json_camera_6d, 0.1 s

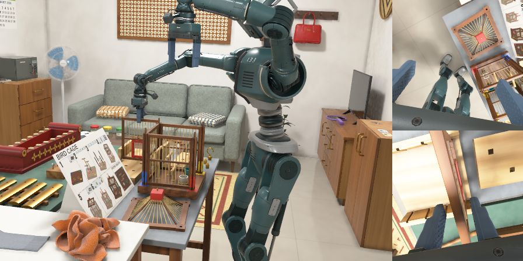R -290 -56 2052, -5 97 24, -17 23 -96, 34. L -42 -225 1284, -5 97 24, -66 -21 72, 110. Base. Camera 689, 5 -97 -24
{"right": {"position": [-0.290, -0.056, 2.052], "rotation": [0.984, 0.086, -0.157, -0.172, 0.230, -0.958], "gripper": 0.034}, "left": {"position": [-0.042, -0.225, 1.284], "rotation": [-0.746, 0.124, -0.654, -0.664, -0.210, 0.718], "gripper": 0.110}, "base": [0.000, 0.000, 0.000]}

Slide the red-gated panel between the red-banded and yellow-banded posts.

{"right": {"position": [-0.291, -0.053, 2.052], "rotation": [0.984, 0.085, -0.157, -0.173, 0.229, -0.958], "gripper": 0.000}, "left": {"position": [-0.042, -0.225, 1.284], "rotation": [-0.746, 0.124, -0.654, -0.664, -0.210, 0.718], "gripper": 0.110}, "base": [0.000, 0.000, 0.000]}
